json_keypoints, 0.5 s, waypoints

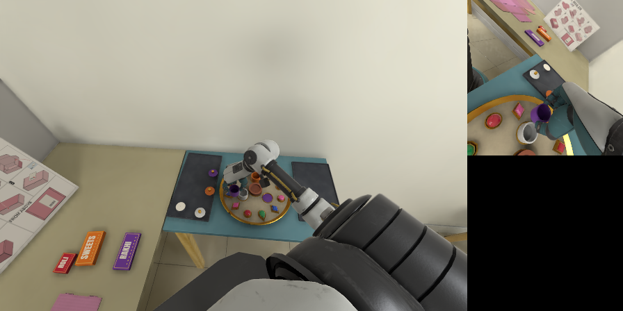R 385 -289 852, 0 0 -100, 51 86 0, 21, tips 15 21 124, 15 71 125, 7 44 63, -10 42 57, -22 41 52. Base. Head -36 50. Camera 53 -50 1547, 52 -37 -77, -58 -81 0
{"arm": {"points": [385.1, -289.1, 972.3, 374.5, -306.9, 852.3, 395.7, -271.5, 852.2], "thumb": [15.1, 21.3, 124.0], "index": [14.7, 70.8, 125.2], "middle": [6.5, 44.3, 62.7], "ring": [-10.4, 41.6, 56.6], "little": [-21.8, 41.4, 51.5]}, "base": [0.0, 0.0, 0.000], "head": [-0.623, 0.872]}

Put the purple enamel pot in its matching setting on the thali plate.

{"arm": {"points": [308.0, -389.6, 962.9, 302.5, -401.6, 842.9, 313.9, -378.0, 842.9], "thumb": [16.3, 35.9, 121.0], "index": [16.5, 57.0, 122.2], "middle": [6.5, 44.4, 62.6], "ring": [-10.2, 43.5, 55.6], "little": [-21.4, 41.4, 51.4]}, "base": [0.0, -0.3, 0.000]}
